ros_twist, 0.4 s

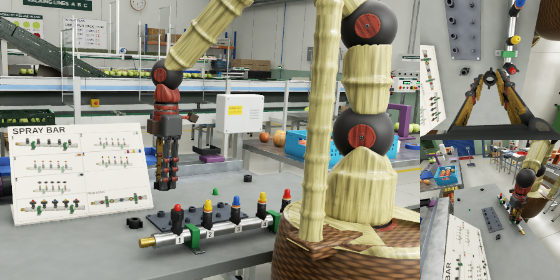R 415 305 1021, 1 1 -100, -100 -7 -1, 32. Base. Camera -601 763 1337, 85 -50 -18, -50 -87 4

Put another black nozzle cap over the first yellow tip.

twist: {linear: {x: -0.114, y: -0.126, z: 0.050}, angular: {x: 0.01, y: 0.02, z: 1.89}}
gripper: {position: 0.000}
cmd_vel: {linear: {x: 0.000, y: 0.000}, angular: {z: 0.000}}
